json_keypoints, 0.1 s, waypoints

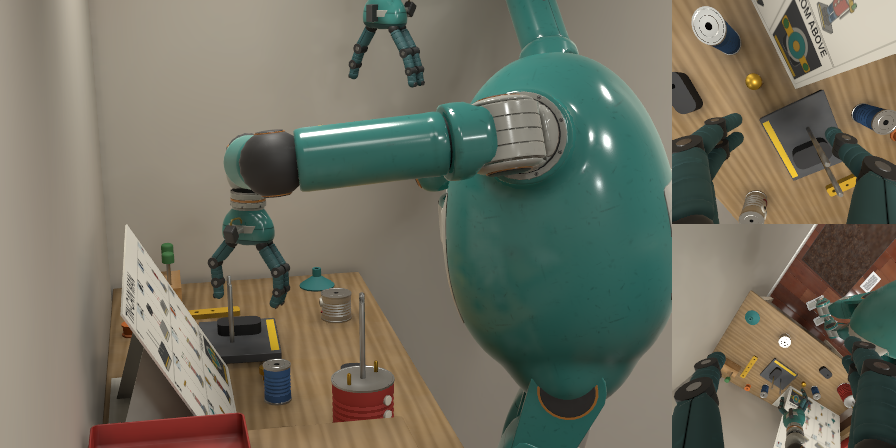R 312 -256 443, 1 0 -100, -91 42 -1, 126, tips 0 -75 146, 12 74 147, -12 74 147. L 462 113 125, 1 8 -100, 100 -10 1, 91, tips 0 55 146, 12 -54 147, -12 -54 147. Base. Camera -171 1780 745, 26 -93 -27, -96 -27 -2
{"right": {"points": [311.4, -255.9, 563.5, 378.5, -287.0, 444.1, 246.0, -225.6, 442.9], "thumb": [0.0, -74.9, 145.6], "index": [11.5, 73.6, 146.7], "middle": [-11.5, 73.6, 146.7]}, "left": {"points": [459.9, 103.4, 245.0, 517.0, 107.1, 125.7, 406.2, 118.1, 124.9], "thumb": [0.0, 54.9, 145.8], "index": [11.5, -53.5, 147.0], "middle": [-11.5, -53.6, 147.1]}, "base": [0.0, 0.0, 0.000]}

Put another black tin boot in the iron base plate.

{"right": {"points": [311.5, -255.5, 563.7, 378.7, -286.7, 444.4, 246.1, -225.3, 443.1]}, "left": {"points": [437.1, 130.7, 240.6, 493.3, 123.7, 120.9, 385.4, 153.4, 120.9], "thumb": [0.0, 55.2, 145.8], "index": [11.5, -53.9, 146.9], "middle": [-11.5, -54.0, 147.1]}, "base": [-0.2, 0.0, 0.000]}
